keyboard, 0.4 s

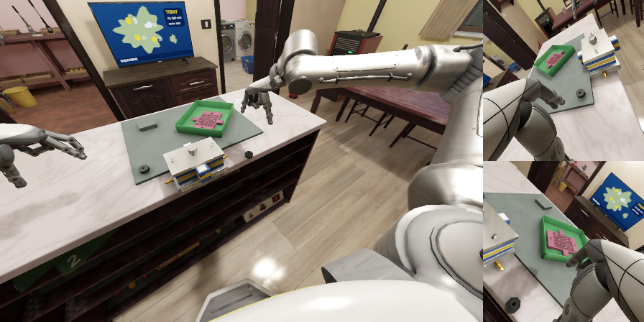R 51 304 522, 0 100 1, -74 -1 67, 73, tips 9 -10 133, 16 112 134, 7 47 81, -11 43 71. L -476 305 272, 0 100 0, -53 0 -85, 104, tips 9 11 133, 25 -110 136, 7 -113 135, -11 -43 71. Base. Head -19 46. Camera 466, 0 72 70, 100 0 0

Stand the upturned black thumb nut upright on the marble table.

R> d1 w1 L> d1 w1 B -18 -102 10.4
